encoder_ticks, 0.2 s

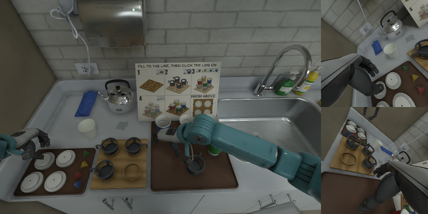R joints 26 37 -53 111 35 -59 10, 392 -104 107, 1 0 -100, 70 72 0, 89, tips 15 -5 125, 24 99 126, 6 99 125. L joints 8 42 -10 112 31 -72 23, 447 338 164, 0 0 -100, -100 0 0, 32, tips 15 -23 124, 23 -70 125, 6 -70 125. Torso joints 519. Base. Head -12 47. Camera 97 -17 676, 67 -14 -73, -21 -98 0
2343,2469,1449,3313,2450,1379,2163,89,15,-5,125,24,99,126,6,99,125,2143,2529,1935,3322,2403,1228,2307,32,15,-23,124,23,-70,125,6,-70,125,519,0,0,2048,1911,2583

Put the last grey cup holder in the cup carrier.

2364,2627,1417,3325,2725,1484,1866,90,15,-6,125,24,99,126,6,99,125,2143,2529,1935,3322,2402,1227,2307,32,15,-23,124,23,-71,125,6,-70,125,519,0,0,2048,1911,2582
